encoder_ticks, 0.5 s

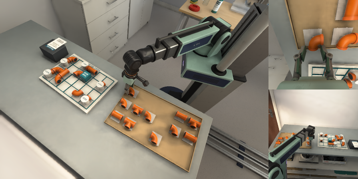R joints -45 89 45 46 0 -89 -121, 441 387 40, 0 0 -100, 24 97 0, 46. Torso joints 610. Base. Camera 361 837 711, 6 -56 -83, -96 -25 10
1540,3057,45,46,2049,1037,670,46,610,0,0,2048

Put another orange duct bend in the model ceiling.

1540,3048,45,46,2049,1046,669,46,610,0,0,2048
